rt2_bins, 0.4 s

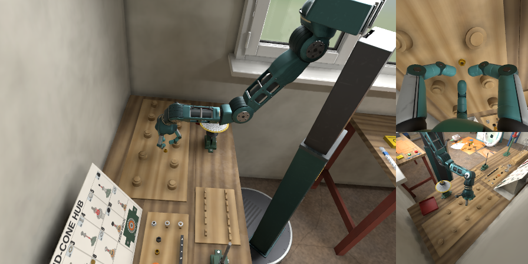R 443 316 59, 0 0 -100, -98 19 0, 26, tips 0 -21 137, 19 11 137, -19 11 137. Base. Camera -178 927 914, 44 -61 -66, -75 -66 11

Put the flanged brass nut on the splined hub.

0 128 128 95 128 127 128 209 128 128 128 128 128 128 128 128 128 128 128 128
